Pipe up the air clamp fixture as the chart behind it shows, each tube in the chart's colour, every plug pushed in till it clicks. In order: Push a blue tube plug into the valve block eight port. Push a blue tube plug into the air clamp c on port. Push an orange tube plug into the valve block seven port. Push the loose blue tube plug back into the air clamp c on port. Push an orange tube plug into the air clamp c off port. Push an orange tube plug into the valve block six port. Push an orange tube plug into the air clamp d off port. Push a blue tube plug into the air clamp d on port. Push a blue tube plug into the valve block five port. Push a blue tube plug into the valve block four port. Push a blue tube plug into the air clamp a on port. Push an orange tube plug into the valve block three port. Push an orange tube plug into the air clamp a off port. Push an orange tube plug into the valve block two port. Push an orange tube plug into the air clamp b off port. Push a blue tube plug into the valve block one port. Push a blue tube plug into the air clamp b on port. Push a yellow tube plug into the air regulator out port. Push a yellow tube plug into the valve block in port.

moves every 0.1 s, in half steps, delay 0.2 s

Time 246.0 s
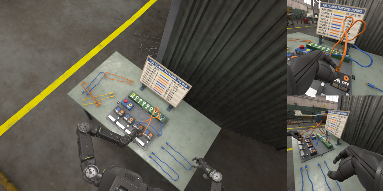C564 R625841284443582503506500600014t512521604i513558605m506536563r491534555l482533550e617794194 L534871337577563495497496400001t514470604i513449605m505462552r491465547l482465543e427822334

L584572538e580578480
L578544557t501474488i505526487r500499500e572542491
L563522558e558514500
L547510548
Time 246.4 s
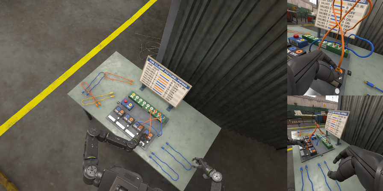C564 R625841284443582503506500600014t512521604i513558605m506536563r491534555l482533550e617794194 L545885337579561499503494400001t514470604i513449605m505462552r491465547l482465543e439845330

L527504531
hold
hold
hold
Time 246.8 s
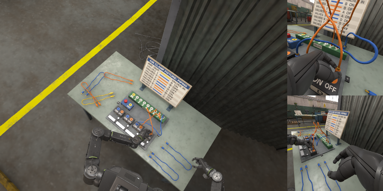C564 R625841284443582503506500600014t512521604i513558605m506536563r491534555l482533550e617794194 L555888345579561499503494400001t514470604i513449605m505462552r491464547l482465543e447847330

hold
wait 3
L496508502
L495516503
L495516503
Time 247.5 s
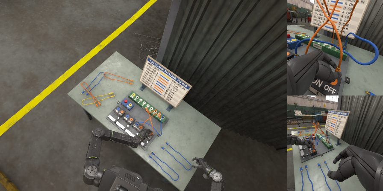C564 R625841284443582503506500600014t512521604i513558605m506536563r491534555l482533550e617794194 L555888346579561499504495400001t514470604i513449605m505462552r491464547l482465543e448847330

L496510502
L496508502
L497508499
L497508499t500474488
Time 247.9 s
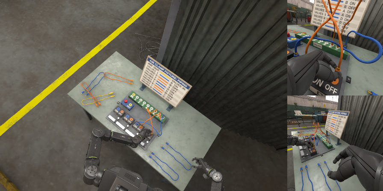C564 R625841284443582503506500600014t512521604i513558605m506536563r491534555l482533550e617794194 L555891346579561499503495400001t514470604i513449605m505462552r491464547l482465543e448848329

L496506497
L497506499
L497506499
hold
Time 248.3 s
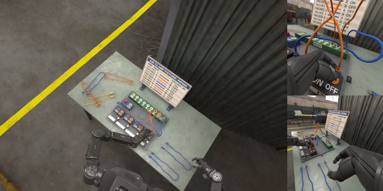C564 R625841284443582503506500600014t512521604i513558605m506536563r491534555l482533550e617794194 L555892347579561500504495400001t514470604i513449605m505462552r491464547l482465543e448849329

hold
hold
L497500499
L497494499
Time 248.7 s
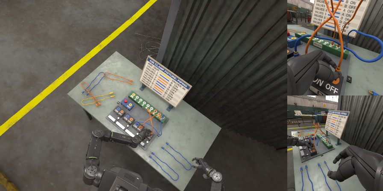C564 R625841284443582503506500600014t512521604i513558605m506536563r491534555l482533550e617795194 L555892347579561500504495400001t515470604i514449605m505462552r491464547l482465543e448849329

L497492499
L499490498t499475488i505527486
hold
hold
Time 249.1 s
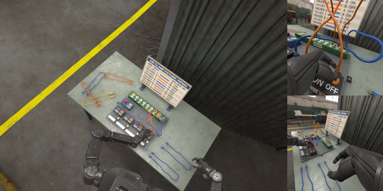C564 R625841284443582503506500600014t512521604i513558605m506536563r491534555l482533550e617795194 L555892347579561500504495400001t514470604i513449605m505462552r491464547l482465543e447849329

L496496497
hold
hold
hold
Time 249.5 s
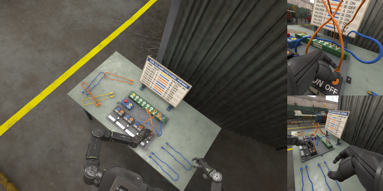C564 R625841284443582503506500600014t512521604i513558605m506536563r491534555l482533550e617794194 L555891347579561499504495400001t512470604i513449605m505462552r491464547l482465543e447849329

hold
hold
hold
hold
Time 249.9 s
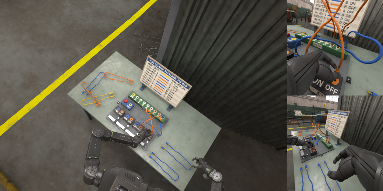C564 R625841284443582503506500600014t512521604i513558605m506536563r491534555l482533550e617794194 L555890347579561499504495400001t511470604i513449605m505462552r491464547l482465543e447848329

hold
L499498494
L499498489t504475488
L498498487
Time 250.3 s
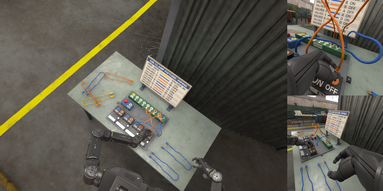C564 R625841284443582503506500600014t512521604i513558605m506536563r491534555l482533550e617794194 L555890347579561499504495400001t511470604i513449605m505462552r491464547l482465543e447848329

L498500492
L497502495
L499506498e505498502
L499508498
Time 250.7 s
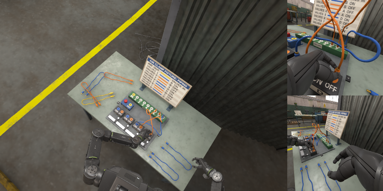C564 R625841284443582503506500600014t512521604i513558605m506536563r491534555l482533550e617794194 L555891345579561500504495400001t511470604i513449605m505462552r491464547l482465543e448849329

L497506499
L497504499t505474488
hold
hold
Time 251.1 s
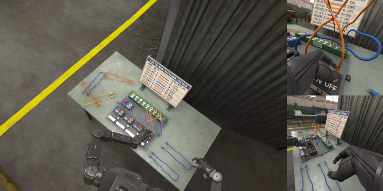C564 R625841284443582503506500600014t512521604i513558605m506536563r491534555l482533550e617795194 L555892345579561499504495400001t511470604i513449605m505462552r491464547l482465543e448849329

hold
L495502498
L495504498
L495508498
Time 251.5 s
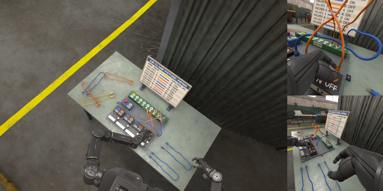C564 R625841284443582503506500600014t512521604i513558605m506536563r491534555l482533550e617795194 L555892345579561499504495400001t512470604i513449605m505462552r491464547l482465543e448849329

L495512498
L496518496
L496522496
L498522496
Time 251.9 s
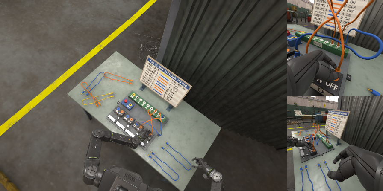C564 R625841284443582503506500600014t512521604i513558605m506536563r491534555l482533550e617795194 L555893345579561500503495400001t513470604i513449605m505462552r491464547l482465543e448850328

L496524497
L498522496
Li504525487
hold
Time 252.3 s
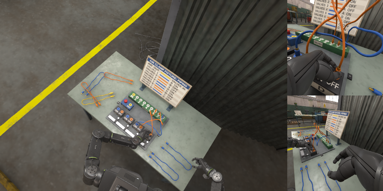C564 R625841284443582503506500600014t512521604i513558605m506536563r491534555l482533550e617795194 L554895345579561500504495400002t515470604i514450605m505462552r491464547l482465543e447851328

hold
hold
L498500496
L499490498
L499490498t498474487
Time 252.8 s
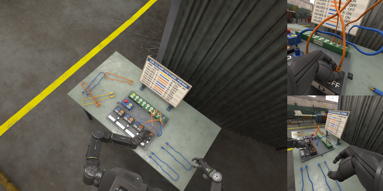C564 R625841284443582503506500600014t512521604i513558605m506536563r491534555l482533550e617795194 L554896345579561500504495400002t516470604i515450605m505462552r491464547l482465543e447852327

L499492498498500501500
hold
Lt502473487
hold
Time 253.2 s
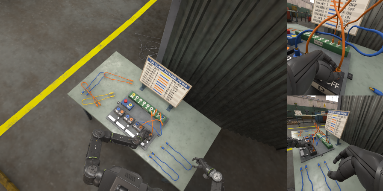C564 R625841284443582503506500600014t512521604i513558605m506536563r491534555l482533550e617795194 L554895345579562500504494400002t513470604i514450605m505462552r491464547l482465543e447851328

hold
R487504505501502488500 Lt501486495i501514495
R474512515498506474500 L496498497t500499500i500501500
R453528531494512458500 L490494498t500501500i501499500e496490504
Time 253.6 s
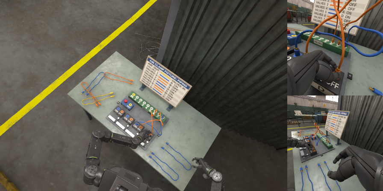C564 R625841284443582503506500600014t512521604i513558605m506536563r491534555l482533550e617794194 L555895345579562499504494400002t513470604i514450605m505462552r491464547l482465543e448851328

R436546546493520450500 L481488498t500501500i501499500
R423570557496524457500 L468478498t500502499i500499499
R418588564499528471500 L454470498t500503500i500499500
R416598565504528489500 L428454500t501507500i500495500m500501504r500500502l500500502e430468508
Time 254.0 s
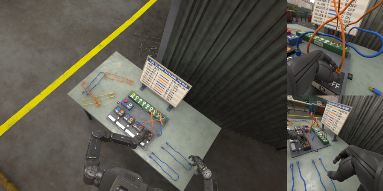C564 R619847289463593503514503599013t512521604i513558605m506536563r491534555l482533550e616790194 L553894345579561499504494400005t512472605i514447605m505462552r491464547l482465543e447850328

R416602560504526504500e542538584 L402440500t500506500i499496500m500501505r500501503l500501503e402454505
R418608555510526515500e550626551 L372436500501500502500t500504500i499497500m500500505r500502506l501502505e375440496
R428616552513530521500 L352442499499502507500m500500505e359430482
R445626546518534531500 L344452498501508524500m500500505r500500503l500500503e362412475
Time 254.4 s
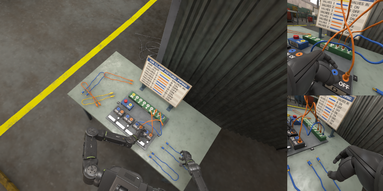C564 R606864300470595507529502596013t512521604i513558605m506536563r491534555l482533550e620785207 L541886345579562500504494400012t513478604i513443605m505463556r491465549l482466545e436845329

R456636538522534540500 L346460501500514545500m500501503r500500502l500500501e382398474
R468634525525530546500 L348460505503522559500m500500502r500500502l500500502e394390468
R479620513525526546500 L349452507503526563500e402390457
R488596504522520538500 L349438507503530555500e395398434
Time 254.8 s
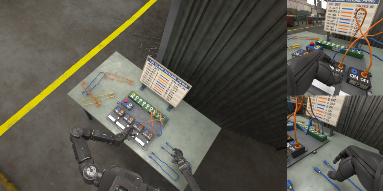C564 R597884308456587523545500589013t512521604i513558605m506536563r491534555l482533550e626814211 L516879346568573497500496400014t512479604i513442605m505464561r491466554l482467549e414832326

R493574499517516529500 L350422504504530543500
R496548496512510519500 L352412503505530529500
R496526497507506510500 L354406504505530520500
L355404506505530515500
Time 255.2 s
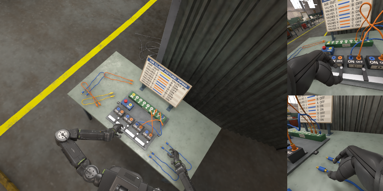C564 R595899310442572538554500584013t512521604i513558605m506536563r491534555l482533550e622833209 L490869347543590491486496401014t512479604i513442605m505464562r491466555l482467550e397815316

L357402505505530513500
L357402505505530511500
L357402505505530511500
L351412506503530501500e476522409
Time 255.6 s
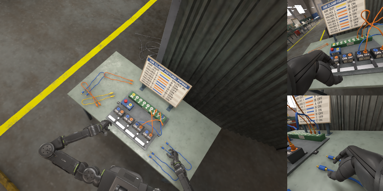C564 R594902310440569540556500583013t512521604i513558605m506536563r491534555l482533550e620837208 L466854348532594488470498405014t512479604i513442605m505464562r491466555l482467550e381811294

L344426507498532492500
L353454507490528476500
L373486506483524466500
L402506505481518462500
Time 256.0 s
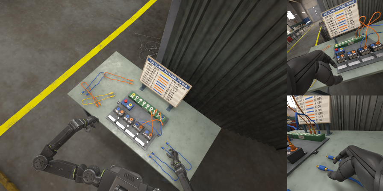C564 R594902310440569540556500583013t512521604i513558605m506536563r491534555l482533550e620837208 L442840349530594483455498411014t512479604i513442605m505464562r491466555l482467550e376814278

L428514505483512466500
L456512502488506477500
L478506500
hold
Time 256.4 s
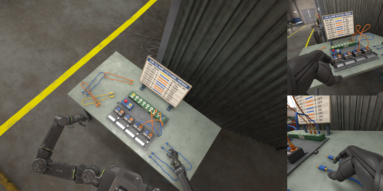C564 R594902310440570540556500583013t512521604i513558605m506536563r491534555l482533550e620837208 L426840350546584470446500416014t512479604i513442605m505464562r491466555l482467550e375816273

hold
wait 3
L503500496
hold
hold
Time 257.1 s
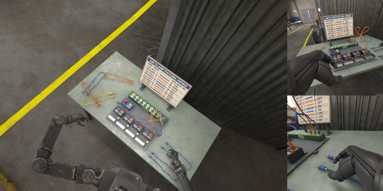C564 R594902310440570540556500583013t512521604i513558605m506536563r491534555l482533550e620837208 L425841350548582469446500416014t512479604i513442605m505464562r491466555l482467550e375816273

hold
R494502505500502500500
R487506513
R475512526500504500500
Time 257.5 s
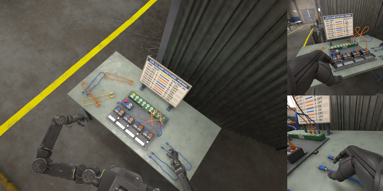C564 R594902310440570540556500583013t512521604i513558605m506536563r491534555l482533550e620837208 L425841350548582469446500416014t512479604i513442605m505464562r491466555l482467550e375816273

R466518535
R463526537500504500500
R466532535
R476536523
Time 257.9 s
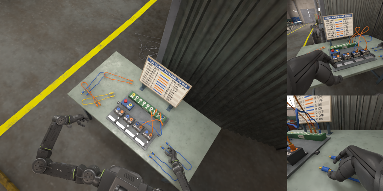C564 R590904315441570541557500582013t512521604i513558605m506536563r491534555l482533550e618843210 L425841350548582469446500416014t512479604i513442605m505464562r491466555l482467550e375816273

R488534511
R495522503
hold
hold
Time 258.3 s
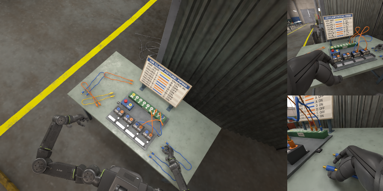C564 R586910319441570542558500581013t512521604i513558605m506536563r491534555l482533550e614852214 L425841350548582469446500416014t512479604i513442605m505464562r491466555l482467550e375816273

hold
R501500497
hold
R501502497
R501504497
R502506499t500504500i499496500
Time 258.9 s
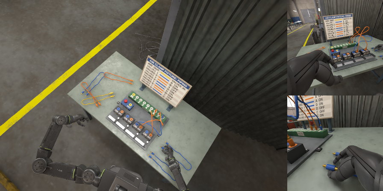C564 R586911319442570542558500581013t512521604i513558605m506536563r491534555l482533550e614853214 L425841350548582469446500416014t512479604i513442605m505464562r491466555l482467550e375816273

hold
R502502499t500504500i500496500
Rt500504500i501496500
Rt500504500i501496500
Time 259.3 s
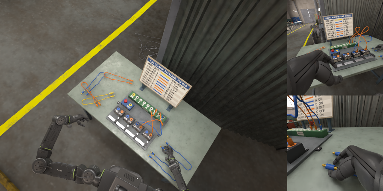C564 R586912319442570542558500581009t513524604i512555605m506536563r491534555l482533550e613853214 L425841350548582469446500416014t512479604i513442605m505464562r491466555l482467550e375816273

Rt499504500i500496500
R501500497t500501500
Rt500511497i501490497m500500499r500500499l501500499
Rt502521492i504480492m500500497r500500498l501500498
Rt502522491i504480491r500500497
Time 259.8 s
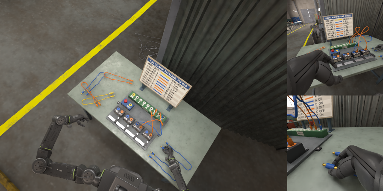C564 R587912319442570542558500581005t513527605i513552606m506536563r491534555l482533550e613853214 L425841350548582469446500416014t512479604i513442605m505464562r491466555l482467550e375816273

Rt501513496i500488496m500500497l501500498
Rm500500497r500500498l501500498
R501498497t501514495i502486495r500500498
R501494497t501517494i502483493m500500497r500500498l500500498
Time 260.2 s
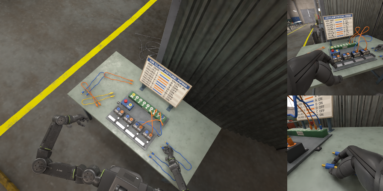C564 R587912319442570542558500581002t513529604i514550605m506536560r491534553l482533548e613853214 L425841350548582469446500416014t512479604i513442605m505464562r491466555l482467550e375816273

R499492498t501513496i501487495r500500498l500500498
Rm500500497r500500498
Rr500501498l500501498
R501498497m500500498r500501498
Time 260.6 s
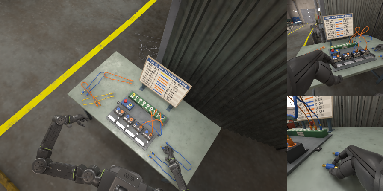C564 R587911319442570542558500581002t512529604i514550605m506536556r492533551l482533546e614853214 L425841350548582469446500416014t512479604i513442605m505464562r491466555l482467550e375816273

hold
hold
Rm500501499r500501499l500501499
hold
hold
R503500496
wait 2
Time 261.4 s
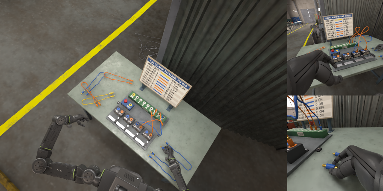C564 R587911319442570542558500581003t512528605i514550605m506537553r492535547l482535543e614853214 L425841350548582469446500416014t512479604i513442605m505464562r491466555l482467550e375816273

hold
hold
R499472498499496498500t502518493i502483493r500501500
R500444500497488495500t502519493i502482493
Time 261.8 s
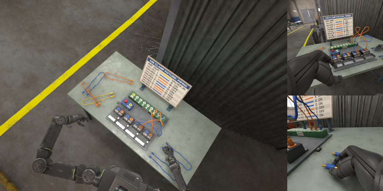C564 R587911319442570542558500581003t512528605i514550605m506537553r492535547l482535543e614852214 L425841350548582469446500416014t512479604i513442605m505464562r491466555l482467550e375816273

R499402503494474487500
R500374504490462480500t503523490i504478490
R504354503488452477500t504527488i505474487
R504348498488448472500t504530485i506471484m500501500
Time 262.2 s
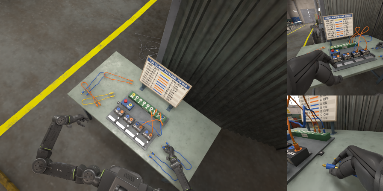C564 R586901319441573535551499586002t512529604i513550605m506537553r492536547l482535543e618845216 L425841350548582469446500416014t512479604i513442605m505464562r491466555l482467550e375816273

R495352498490444471500t505533483i506468481
R483362497492442471500t506536479i507465477
R468386503495444467500t507537478i508464476
R456412506497446463500
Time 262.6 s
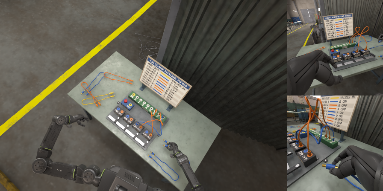C564 R587878320447584514525499597001t511530604i514549605m506538553r492536547l482535543e626825220 L425841350548582469446500416014t512479604i513442605m505464562r491466555l482467550e375816273

R439448513500448460500
R426480517501452457500
R413510519504454455500
R404530519508458453500t508530484i506470482r499501499
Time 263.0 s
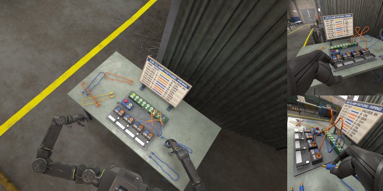C564 R580865321464593499495499600001t510530604i513550605m506538553r492536547l482535543e626824227 L425841350548582469446500416014t512479604i513442605m505464562r491466555l482467550e375816273

R400540519512458453500t507523490i504477489m500500499l500501499
R397544518515460454500t507519492i504480491
R399544517520460454500t506524489i504476488
R401544516521462453500t506528487i506473486
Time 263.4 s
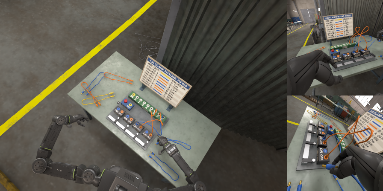C564 R567869324487599497473500596001t511530604i514550605m506538553r491537547l482535542e623832242 L425841350548582469446500416014t512479604i513442605m505464562r491466555l482467550e375816273

R408542513524464454500t504531484i507470483m500500501l500499501
R416540511528468453500t504534481i507467480
R428534507530472453500t504537477i508465476
R437532505534476452500
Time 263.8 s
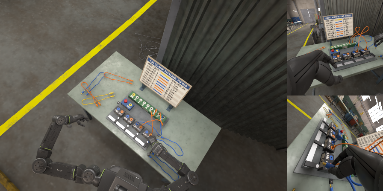C564 R552877327514599507453500588002t515529604i513549605m506538552r491537547l481536542e616841257 L425841350548582469446500416014t512479604i513442605m505464562r491466555l482467550e375816273

R447528506537480452500t503537478
R460526514537482454500t503536478
R480526541537484457500
R504528570533486463500e473506531
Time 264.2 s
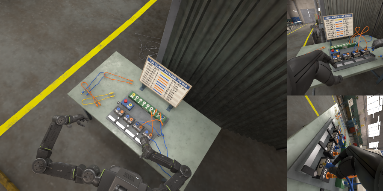C564 R541883330540586531439500579001t514530604i513549605m506538553r491537547l481535543e607848266 L425841350548582469446500416014t512479604i513442605m505464562r491466555l482467550e375816273

R525524586521490476500
R541518589512494487500
R540512576504498496500
R534506559
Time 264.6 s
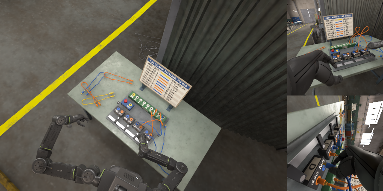C564 R541887342552571547433500575001t514530604i513549605m506538553r491537547l481535543e602851271 L425841350548582469446500416014t512479604i513442605m505464562r491466555l482467550e375817273

R522502534
R513500516
Rt500530484i506469482
Rt499523490i505476488m500500499r500500499l500501499
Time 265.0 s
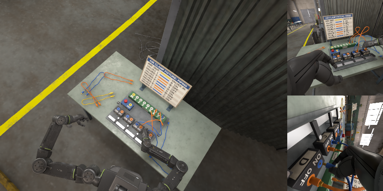C564 R546888351553570548433500574001t514530604i513549605m506538553r491537547l481535543e602849273 L425841350548582469446500416014t512479604i513442605m505464562r491466555l482467550e375817273

Rt498517493i503481492
Rl501500500
Rt500518493i502482492
Rt503520493i499481491m500500501r500500501
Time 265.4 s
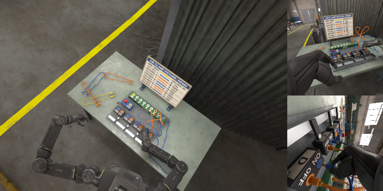C564 R547888352553570548433500574002t512529604i515549605m506538552r491537546l481536542e602849273 L425841350548582469446500416014t512479604i513442605m505464562r491466555l482467550e375817273

Rt506519493
Rt509519493i499481491
Rt510519493i503483493
hold
